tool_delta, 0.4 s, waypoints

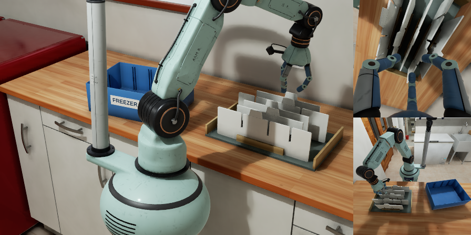R 372 674 1523, -12 99 3, 66 6 75, 51, tips 0 -36 147, 28 16 147, -28 16 147. Base. Camera 882, -1 46 89, 100 2 0

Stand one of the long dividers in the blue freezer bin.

R510538507495487490485t500503500i500500500m500500500 B500500500
